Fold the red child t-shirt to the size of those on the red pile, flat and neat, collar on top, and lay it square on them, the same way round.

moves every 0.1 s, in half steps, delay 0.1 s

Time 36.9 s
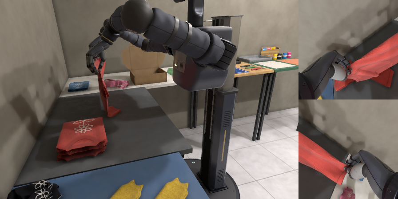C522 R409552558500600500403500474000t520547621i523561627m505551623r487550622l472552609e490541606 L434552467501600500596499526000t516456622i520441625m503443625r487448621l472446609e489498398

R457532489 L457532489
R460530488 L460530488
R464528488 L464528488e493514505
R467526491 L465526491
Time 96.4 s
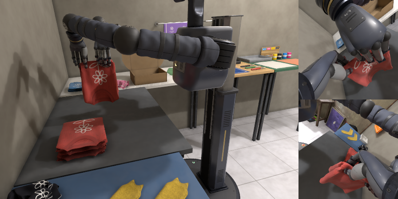C522 R443547491502600496526496404004t515540623i521559626m503558625r487554623l472553609e461537577 L416547482501600495526495404002t518457622i520439626m505442625r487448621l472446609e480513412

R499494445488500498500 L499492447488498500500
R498496442488500498500 L498494442488500498500
R498496440488500498500 L496496440488500498500
R495496438486500497500 L495496438486500499500
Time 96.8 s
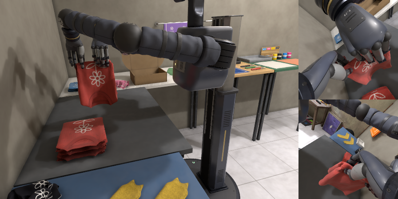C522 R443545478504599488526487404003t515540623i521559626m503558625r487554623l472552609e457539569 L416545469502599486526486405002t518457622i520439626m505442625r487448621l472446609e481511407

R493496435486500497500 L493496435486500499500
R493496433486502497500r501496499 L491496433486498497500
R492496431486502497500 L492496431486498497500
R490496432486500497500 L492496431486500499500
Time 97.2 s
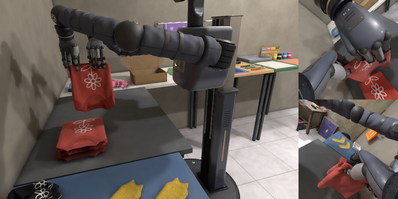C522 R441545463507597478525477406003t515541623i521560626m503558626r487554623l472552609e453541559 L415544454504597476527476407002t518457622i520439626m505442625r487448621l472446609e482510404

R492498431486500497500 L492498431486500499500
R494498431486500497500m502486494 L494500431486500497500e506490491
R496498432486500499500 L496500432486500497500e508486489
R497500434484500499500 L497498434486498499500
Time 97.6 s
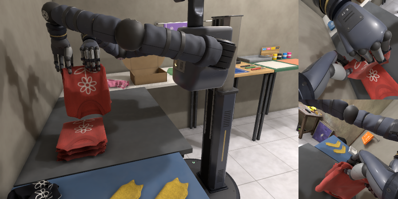C522 R440544447509594468525467409003t515541623i521560626m504559626r487554623l472552609e451543548 L413544438505594466526466410002t518457622i520439626m505442625r487448621l472446609e484508401

R501500435486502497500i498472487 L501498435486498499500
R503500437486502497500 L503500437486500499500
R505500438486500497500 L503502437486500497500
R504502440488500498500 L504502442488500498500
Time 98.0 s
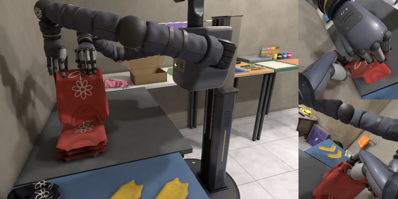C522 R440544432511590459523457413003t516541623i523559627m505559627r487554623l472552609e450545538 L413544423506590457526457414002t518457622i520439626m505442625r487448621l472446609e485507397

R506502444488500498500r501491496 L503502446488500500500e510490484
R505502448488500498500 L505502446488500500500e510488484
R504502450488500498500 L506500450490500498500e509494486
R506502452490500498500 L504502452490498498500
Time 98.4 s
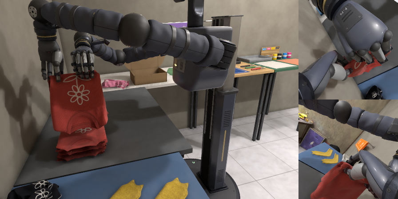C522 R441544419513586451523449417003t516541623i523560627m505559627r487551622l472552609e451548528 L415544411508586449526449418002t518457622i520439626m505442625r487448621l472446609e488506394

R505502456490502498500 L503504456490498500500
R504502460492502498500 L504504460492500500500
R505502464492500498500 L505502464492500498500
R507502467492500498500 L505502466492500498500
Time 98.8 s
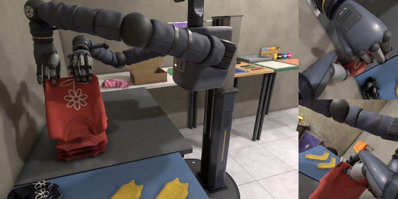C522 R442545409515583446521444420003t517541623i523560627m505559627r487551622l472552609e452550521 L416545401509582444526444421002t518457622i520439626m505442625r487448621l472446609e489506390

R506502471494500499500 L505502468494500499500
R506502473494500499500 L504502472494500499500
R505502477494500499500 L503502476494500501500
R504502478494500499500 L504502478494500501500
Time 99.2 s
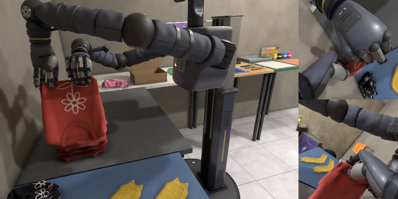C522 R443545402516580442521440423003t517541623i523560627m505559627r487551622l472552609e454551516 L417545394509579440525440424002t518457622i520439626m505442625r487448621l472446609e490507388

R504500480 L504500480
R504500482496500499500 L504500482496498499500
R503502486 L503502484
R503502486496502499500 L500502488498500500500
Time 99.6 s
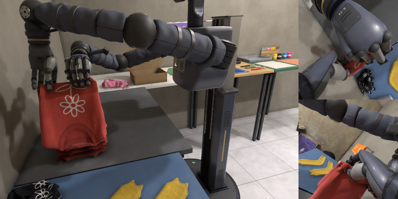C522 R444546398516578440521437425003t517542623i523560627m505559627r487551622l472552609e455552513 L417546389510578438526437426002t518457622i520439626m505442625r487448621l472446609e491507386

R503500486 L500500488496500499500
R502500488498500500500 L502500488
R503500495
hold
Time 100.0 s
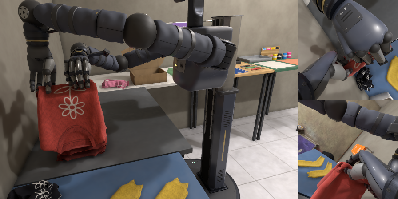C522 R444546395516577438520436426003t517542623i523560627m505559627r487551622l472552609e455552511 L418546387510576436525436427002t518457622i520439626m505442625r487448621l472446609e491507386

hold
hold
hold
hold
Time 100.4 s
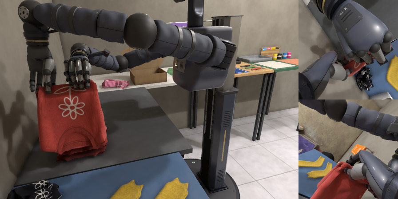C522 R444546395516577438520436426003t517542623i523560627m505559627r487551622l472552609e455552511 L418546387510576436525436427002t518457622i520439626m505442625r487448621l472446609e491507386

hold
hold
hold
hold
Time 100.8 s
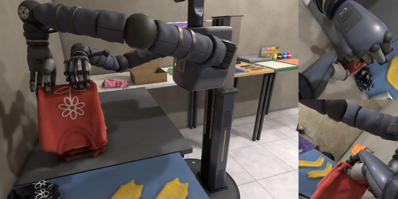C522 R445546395516577438520436426003t517542623i523560627m505559627r487551622l472552609e455552511 L418546387510576436525436427002t518457622i520439626m505442625r487448621l472446609e491507386

hold
hold
hold
hold
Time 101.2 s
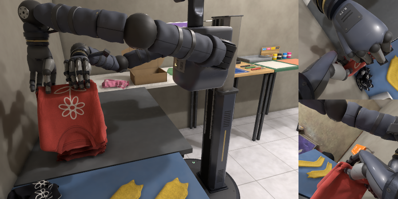C522 R445546395516577438520436426003t517542623i523560627m505559627r487551622l472552609e455552511 L418546387510576436525436427002t518457622i520439626m505442625r487448621l472446609e491507386

hold
hold
hold
R500504500 L500504500
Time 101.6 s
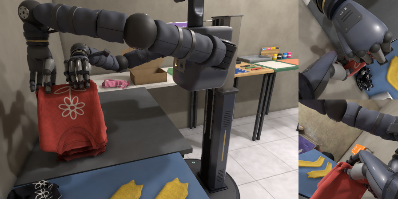C522 R445546395516577438520436426003t517542623i523560627m505559627r487551622l472552609e455552511 L418546387510576436525436427002t518457622i520439626m505442625r487448621l472446609e491507386

R500508502 L500508500
R500510502 L500512502e502498498
R499512504 L500512502
R501514504 L500512502
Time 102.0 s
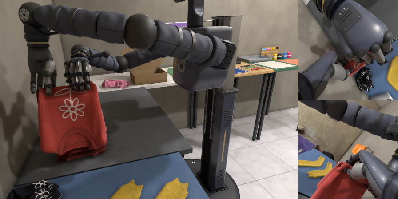C522 R444548395516577438520436426003t517542623i523560627m505559627r487551622l472552609e456554511 L418548387510576436525436427002t518457622i520439626m505442625r487448621l472446609e491507386

R501514504 L499516504
R499516506 L499516506
R498516508 L499516506
R498516512 L498516510
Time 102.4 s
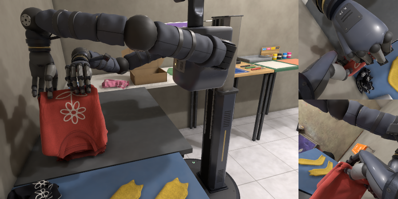C522 R444552396516577438520436426003t517542623i523560627m505559627r487551622l472552609e456556513 L417551388510576436525436427002t518457622i520439626m505442625r487448621l472446609e491509385

R497516514 L498516512
R496516518 L494516517
R495514523 L493516525
R491512533e503522525 L491514533
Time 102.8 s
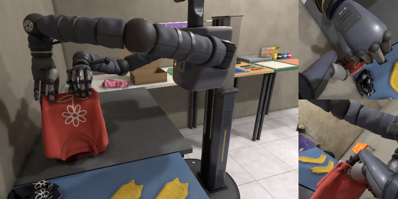C522 R443555400516577438520436426003t517542623i523560627m505559627r487551622l472552609e456559516 L417555391510576436525436427002t518457622i520439626m505442625r487448621l472446609e490510386

R492514539498500500500e502524529 L490512539
R491516541 L489514541
R489516541 L489516541
R489518541 L490520539
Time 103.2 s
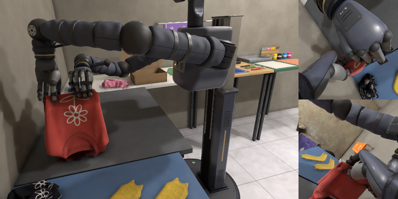C522 R441558408516576437520435426003t517542623i523560627m505559627r487551622l472552609e456564524 L414559400510576436525436427002t518457622i520439626m505442625r487448621l472446609e487512391

R490524539 L490524539
R492528539 L490526539
R492528539 L489528541e490506527
R490530539 L490530539e490508527
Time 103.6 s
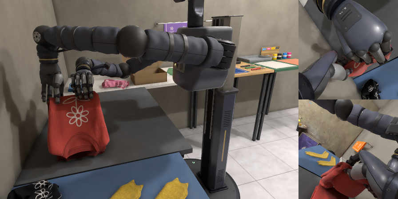C522 R439564417516576438520435426003t517542623i523560627m505559627r487551622l472552609e457568531 L412564408510576436525436427002t518457622i520439626m505442625r487448621l472446609e484515397

R490530537 L490530537
R493532535 L491532535
R493532533 L491532533
R492532531 L492532531500502502500
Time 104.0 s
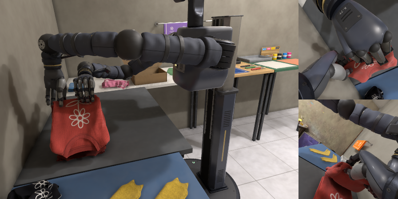C522 R436571425516576438520435426003t517542623i523560627m505559627r487551622l472552609e460572538 L410571416511576436525436427002t518457622i520439626m505442625r487448621l472446609e481519403

R492532529 L494532529
R494530527 L495530525
R495530525 L493528523
R495528523 L494528521
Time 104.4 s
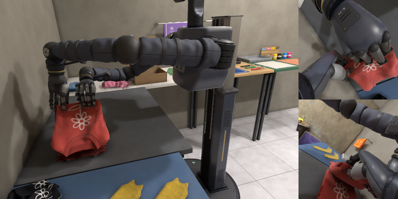C522 R435578431516576438520435426003t517542623i523560627m505559627r487551622l472552609e462575542 L408578423509576436525436427002t518457622i520439626m505442625r487448621l472446609e479523408

R496526520 L494526519
R497522516 L496524518
R497522516 L497522516
R497520514 L496518511
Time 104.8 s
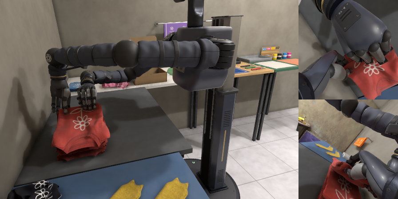C522 R434584435517576438520435426003t517542623i523560627m505559627r487551622l472552609e464578545 L407584427509576436525436427002t518457622i520439626m505442625r487448621l472446609e478526412

R498516512 L498516510
R498514510 L498514510
R498512508 L498512508
R499510506 L499510506e496516507
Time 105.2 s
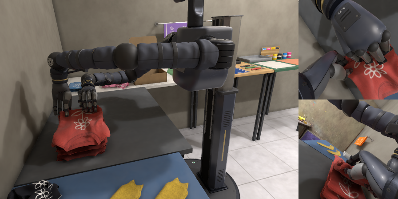C522 R433587438516576438520435426003t517542623i523560627m505559627r487551622l472552609e465579546 L406587429509576436525436427002t518457622i520439626m505442625r487448621l472446609e478528414

R499510506e500504502 L499510506e498518510
R499508506e506506499 L499510506e498514510
R499506506 L499506504e497510505
R502504502 L500504502
